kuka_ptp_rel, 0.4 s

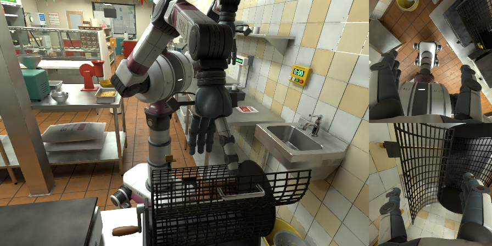R joints 142 -5 -41 78 -151 57 -3, 591 -464 1295, 26 -20 -95, -76 57 -32, 126, tips 0 -75 145, 23 74 147, 0 74 147, -23 74 147. L joints 154 4 63 78 -25 -92 149, 389 -29 1421, 0 0 -100, 0 -100 0, 126, tips 0 76 145, 23 -74 147, 0 -74 147, -23 -74 147. Torso joints 327. Camera 732 -801 1541, -49 75 -43, 82 57 5

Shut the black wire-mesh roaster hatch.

R: PTP_REL {A1 -0.82, A2 -0.03, A3 0.83, A4 2.17, A5 0.64, A6 -2.60, A7 -0.56}
L: PTP_REL {A1 0.02, A2 0.09, A3 -0.02, A4 0.06, A5 -0.01, A6 0.00, A7 -0.03}
